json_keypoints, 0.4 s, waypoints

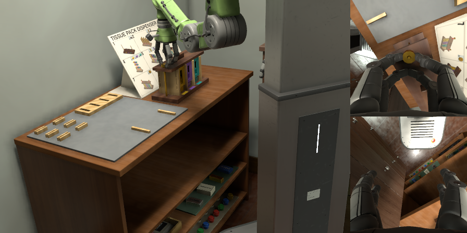R 261 -143 126, 0 0 -100, 0 100 0, 126, tips 18 -74 147, 18 74 147, -18 74 147, -18 -74 147. L 500 240 165, 0 0 -100, 96 29 0, 18, tips 19 17 146, 18 -17 146, -18 -5 141, -18 4 141. Base. Camera -1103 723 672, 87 -27 -41, -32 -94 -7
{"right": {"points": [260.7, -143.3, 246.1, 260.5, -216.5, 126.2, 260.9, -70.4, 126.0], "thumb": [18.4, -73.8, 146.7], "index": [18.4, 73.7, 146.7], "middle": [-18.4, 73.7, 146.7], "ring": [-18.4, -73.7, 146.7]}, "left": {"points": [500.0, 240.1, 285.4, 518.0, 245.3, 165.4, 481.4, 234.3, 165.5], "thumb": [19.4, 17.4, 145.7], "index": [18.4, -16.8, 145.7], "middle": [-18.4, -5.4, 141.3], "ring": [-18.4, 4.5, 140.8]}, "base": [0.0, 0.0, 0.000]}

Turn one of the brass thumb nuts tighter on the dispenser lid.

{"right": {"points": [260.5, -143.4, 246.2, 260.3, -216.5, 126.2, 260.7, -70.4, 126.1]}, "left": {"points": [494.1, 239.7, 285.7, 505.8, 239.5, 165.7, 482.5, 239.5, 165.7], "thumb": [18.8, -10.4, 131.8], "index": [18.4, 21.0, 123.7], "middle": [-18.4, 18.2, 127.0], "ring": [-18.4, -18.5, 126.5]}, "base": [0.1, -0.1, 0.000]}
